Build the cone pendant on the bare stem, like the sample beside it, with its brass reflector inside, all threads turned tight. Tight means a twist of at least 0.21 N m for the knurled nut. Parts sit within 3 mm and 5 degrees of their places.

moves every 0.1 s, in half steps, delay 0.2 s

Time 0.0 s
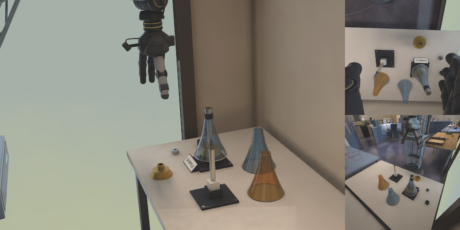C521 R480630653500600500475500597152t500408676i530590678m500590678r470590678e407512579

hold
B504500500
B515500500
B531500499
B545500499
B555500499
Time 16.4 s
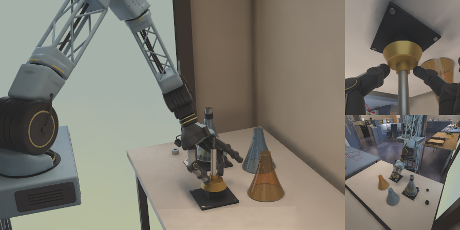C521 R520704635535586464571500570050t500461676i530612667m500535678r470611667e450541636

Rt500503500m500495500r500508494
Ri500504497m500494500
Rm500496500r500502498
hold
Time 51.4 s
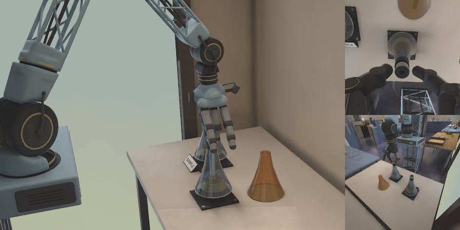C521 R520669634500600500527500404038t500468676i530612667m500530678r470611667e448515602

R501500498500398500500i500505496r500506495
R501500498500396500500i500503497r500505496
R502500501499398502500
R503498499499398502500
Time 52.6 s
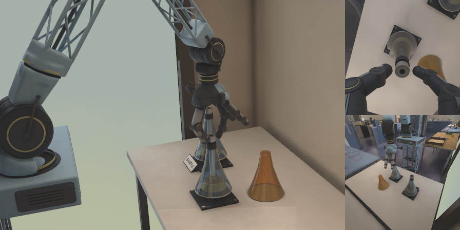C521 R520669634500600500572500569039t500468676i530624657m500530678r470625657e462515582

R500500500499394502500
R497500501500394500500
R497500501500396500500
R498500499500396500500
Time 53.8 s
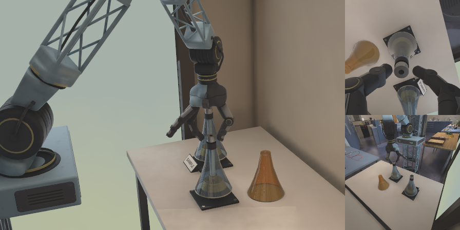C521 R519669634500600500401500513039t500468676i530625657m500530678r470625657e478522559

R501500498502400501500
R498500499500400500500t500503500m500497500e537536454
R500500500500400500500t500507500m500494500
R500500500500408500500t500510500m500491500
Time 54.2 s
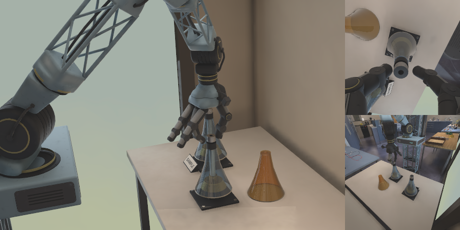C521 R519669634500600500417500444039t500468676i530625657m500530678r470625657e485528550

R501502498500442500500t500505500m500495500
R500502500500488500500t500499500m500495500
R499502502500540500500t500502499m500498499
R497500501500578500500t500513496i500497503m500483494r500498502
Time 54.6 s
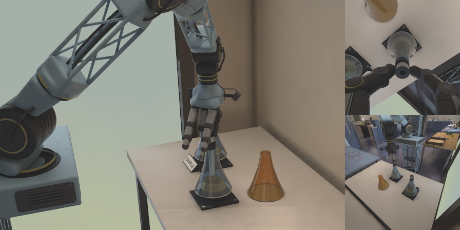C521 R520669634500600500457500410024t500475676i530625657m500523678r470625657e492535543

R497500501500596500500t500523491i500494505m500470486r500494505
R500500500500602500500t500528488i500493506m500461480r500491508
R502498501500602500500i500492506m500462480r500492507
R500498500500602500500i500492506r500492506
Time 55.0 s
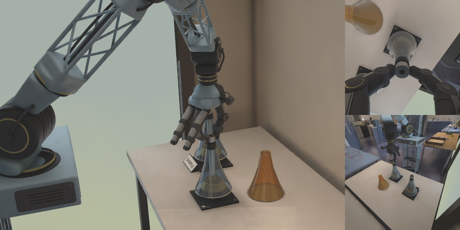C521 R519669634500600500417500444021t500477675i530621660m500521677r470621660e487530548

R500498500500602500500t500525489i500492506m500463481r500492506
R500498500500602500500i500492505m500464482r500494504
R502498501500602500500t500524490i500492505
R502498501500604500500i500492505
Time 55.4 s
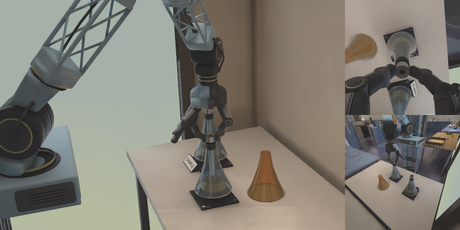C521 R519669634500600500401500514020t500477675i530612667m500520677r470609669e481524557

R500498500498606499500i500492505r500502499
R500498500498606499500i500492504m500465482
R500498500500606500500i500492504
R503498499500606500500i500494503m500465483
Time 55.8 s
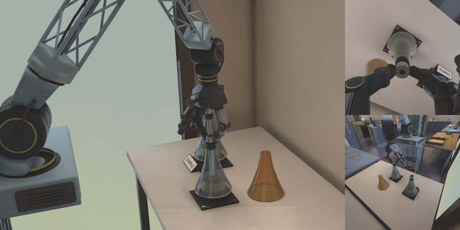C521 R520669634500600500437500577020t500477675i530602673m500520677r470605672e474520566

R501498498500606500500i500496502
R500498500500606500500
R501498498500606500500
R501498498498606499500
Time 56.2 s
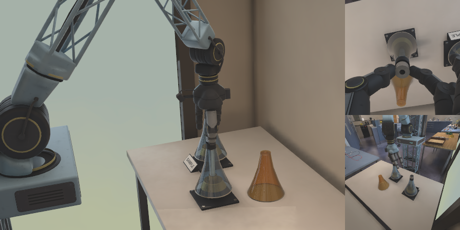C521 R520669634500600501507499600020t500477675i530595676m500520677r470607671e468517574

R501498498498606499500e477494533
R498498499500606500500
R499498497500606500500
R499498497500606500500
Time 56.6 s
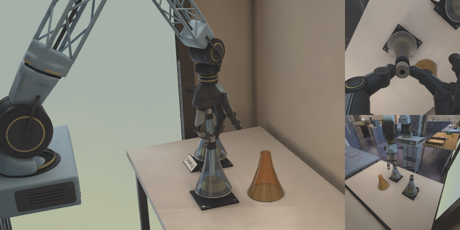C521 R520670634500600500573500568020t500477675i530595676m500521677r470607671e463515581

R500496500500606500500
R501496498500606500500
R501498498500608500500
R498498499500608500500
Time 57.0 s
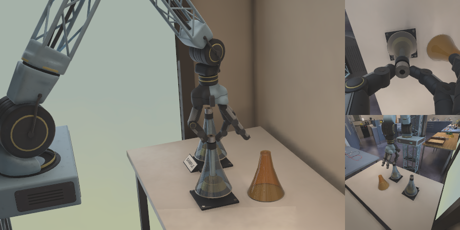C521 R520670634500600500600500499020t500477675i530595676m500520677r470607671e458515588

R498496499500606500500
R498496499500606500500t500514495m500478491r500501500
R498498499500606500500t500502499m500496499
R498498499500594500500t500499500m500501500
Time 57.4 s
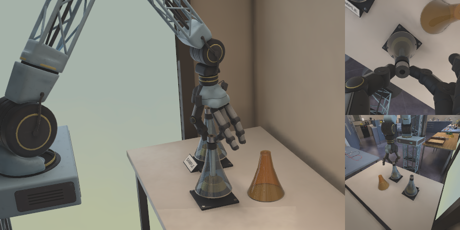C521 R520670634500600500572500430020t500477675i530595676m500521677r470607671e453515595

R498498499500556500500r500500501
Rt500500499
Rt500500499m500500499
Rt500497500m500503500
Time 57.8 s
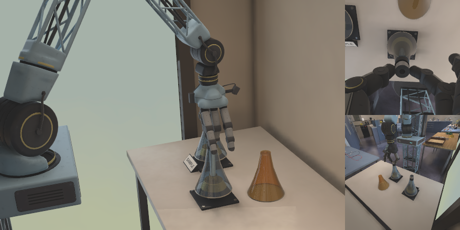C521 R520669634499600500526501403025t500475676i530595676m500523678r470607671e449515601

Rt500493500i500513493m500508500r500508494
Rt500492500i500517491r500507495
Rt500492500i500520488m500505500r500513490
R500500500500498500500t500498500i500516489m500501500r500511492
R500500500500466500500i500513490
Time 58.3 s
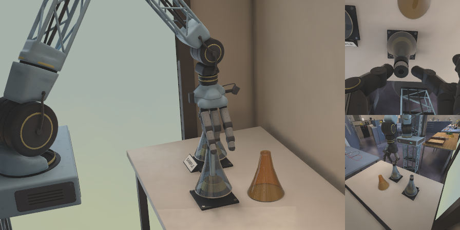C521 R520669634499600500527500404036t500469676i530605671m500529678r470609670e449515601

R500500500500426500500t500502500i500509493
R503498499500400500500r500506494
R503498499500394500500i500502498r500506495
R502500501500394500500
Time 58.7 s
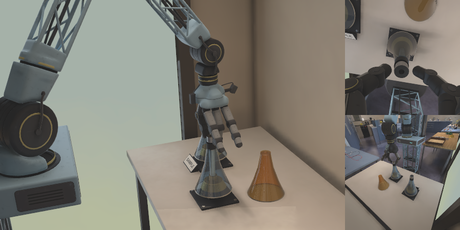C521 R520670634500600500549500413040t500467676i530622659m500530678r470619662e450515599

R502500501500394500500
R502500501500394500500i500503497
R500498500500394500500i500505496
R499500502500394500500
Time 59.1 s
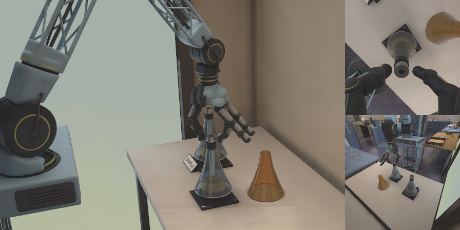C521 R520669634500600500595500470039t500468676i530621660m500530678r470625657e455515592

R499500502500394500500i500503497
R500500500499394502500
R500500500499394502500
R500500500501394503500
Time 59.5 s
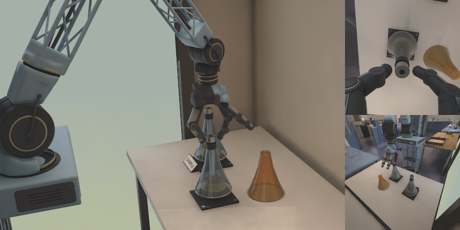C521 R520669634501600500590500544039t500468676i530625657m500530678r470625657e460515585

R499500502502394501500
R500500500500394500500
R497500501500394500500
R497500501500394500500
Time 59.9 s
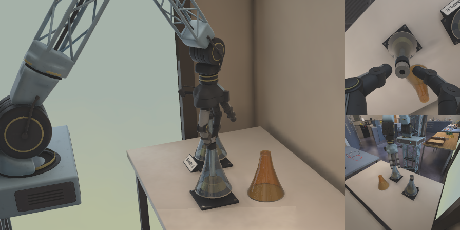C521 R520669634500600500535500594039t500468676i530625656m500530678r470625657e465516578

R498500499500394500500
R498500499500394500500e533516454
R498500499499394502500
R500500500500394500500
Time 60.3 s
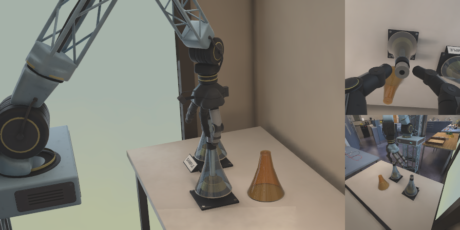C521 R520669634500600500461500592039t500468676i530625656m500530678r470625657e471518570

R500500500500396500500
R498500499502398501500
R499500497500398500500
R499500497500398500500
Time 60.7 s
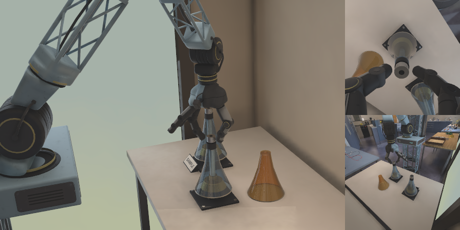C521 R519669634500600500408500540039t500468676i530625656m500530678r470625657e477522561

R498500499500400500500
R501500498500400500500
R501500498500400500500t500502500m500498500
R500500500500398500500t500505500m500495500
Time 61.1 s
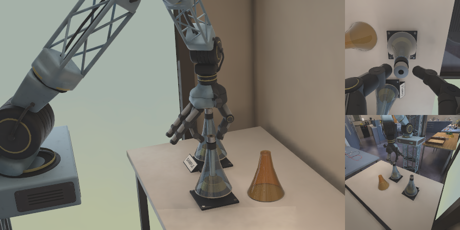C521 R519669634500600500405500469039t500468676i530625656m500530678r470625657e484527553

R500502500500404500500t500509500m500492500
R501502498500438500500t500507500m500494500
R500502500500484500500t500506498i500497503m500490497r500498501
R497500501500536500500t500513495i500493506m500479491r500495504
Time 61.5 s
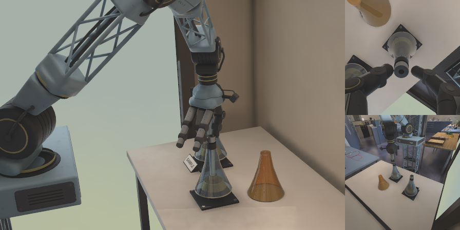C521 R519669634500600500448500415031t500472676i530625656m500526678r470625657e490534545

R497500501500574500500t500521491i500493506m500468485r500493506
R499500502500596500500t500523490i500492506m500467484r500492506e471470534
R499498502500602500500t500524490i500492506m500467483r500492506
R500498500500602500500i500492506r500492506
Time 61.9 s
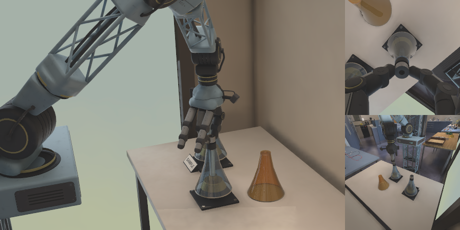C521 R519670634500600500436500423021t500476675i530620661m500520676r470621660e489532546

R500498500500602500500t500525490i500492505m500465483r500492505
R500498500500602500500i500492505r500492505
R502498501500602500500i500492505r500492505
R500498500500602500500i500492505m500464482r500492505
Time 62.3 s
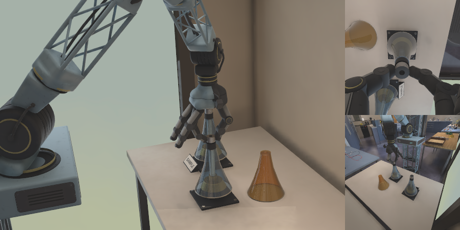C521 R519670634500600500401500485020t500477674i530611668m500520676r470611668e483526555

R500498500500604500500i500492505r500492505
R501498498500606500500
R502498501500606500500
R502498501500606500500
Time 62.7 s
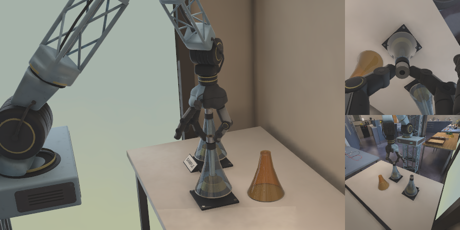C521 R519670634500600500416500555020t500477675i530601674m500520676r470601674e476521563

R502498501500606500500i500500499r500499500
R501498498500606500500
R501498498500606500500
R501498498498606499500i500497501r500498501
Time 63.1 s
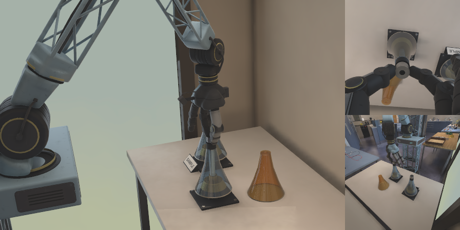C521 R520670634500600501477499597020t500477675i530598676m500520676r470598675e470518571

R501498498497606501500
R500498500500606500500
R499498497500606500500
R499498497500606500500
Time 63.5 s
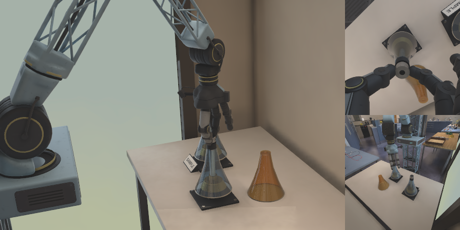C521 R520670634500600500550500587020t500477675i530596676m500520676r470596676e464516579

R501498498500606500500
R501498498500606500500
R499498497500606500500
R498498499500608500500
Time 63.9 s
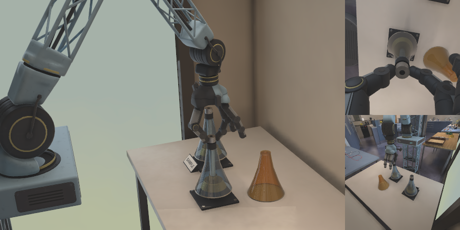C521 R520670634500600500596500529020t500477675i530595676m500520676r470595676e459515587

R498498499498608499500e478498531
R498498499498606499500
R499496497500606500500t500516494m500475490r500499500
R498496499500606500500t500504499m500494498r500499500
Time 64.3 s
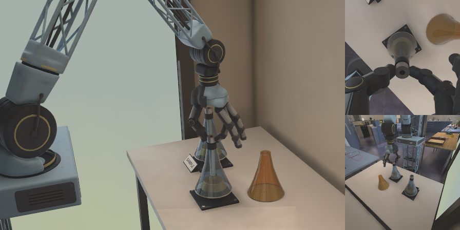C521 R520670634500600500589500455020t500477675i530595676m500520676r470595676e454515593

R498498499500596500500t500499500m500500499r500501500
R499498502500560500500m500500499r500501500
Rt500500499m500500499
Rt500500499
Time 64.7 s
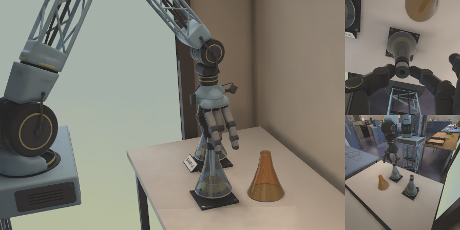C521 R520670634499600500536500407023t500476675i530595676m500522677r470595676e450515600

Rt500497499m500503500
R500500500500500500500t500494500i500512494m500507501r500512493
Rt500493500i500520489m500507501r500520488
Rt500494501i500520488m500505501r500520487
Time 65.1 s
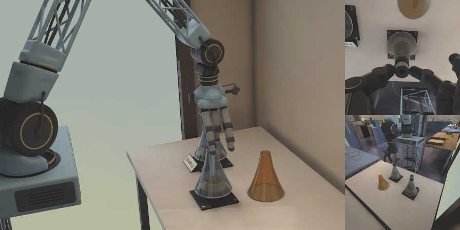C521 R520670634499600500527500404026t500474675i530595676m500523677r470596676e449515601

R500500500500470500500t500498501i500516489r500516489
R501500498500428500500i500511491r500511491
R501498498500400500500i500508493r500507494
R501498498500394500500r500504496
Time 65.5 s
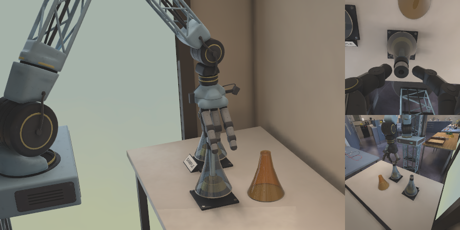C521 R520670634499600500533500405039t500467675i530616664m500529678r470617664e450515600

R500500500500394500500i500503498
R502500501500394500500
R502500501500394500500
R502498501500394500500
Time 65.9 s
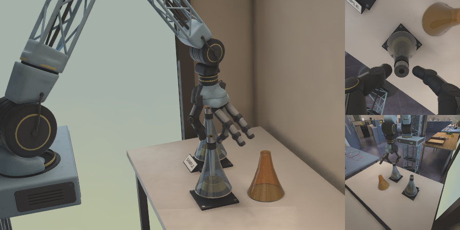C521 R520670634500600500587500451039t500468676i530624657m500530678r470624657e454515594

R500500500502394501500
R499500502502394501500
R499500502500394500500
R499498502500394500500
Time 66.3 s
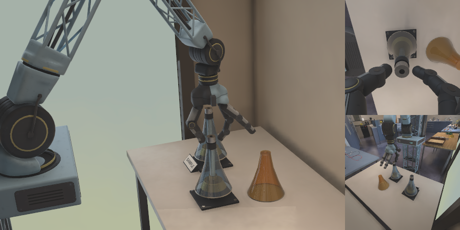C521 R520670634500600500597500525039t500468676i530625657m500530678r470624657e459515587

R500500500499394502500
R501500498499394502500
R499500502500394500500
R497500501500394500500
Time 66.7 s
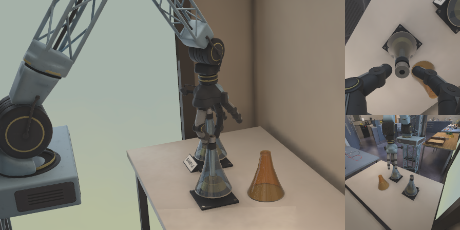C521 R520669634500600500554500584039t500468676i530625657m500530678r470624657e464516579

R498500499500394500500
R500500500500394500500
R498500499500394500500
R498500499500394500500
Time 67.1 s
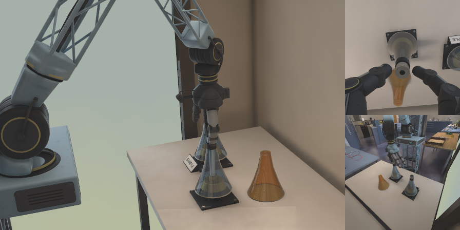C521 R520669634500600500481500598039t500468676i530625657m500530678r470624657e469518572

R498500499500394500500
R498500499499396502500
R498500499499398502500
R500500500502398501500
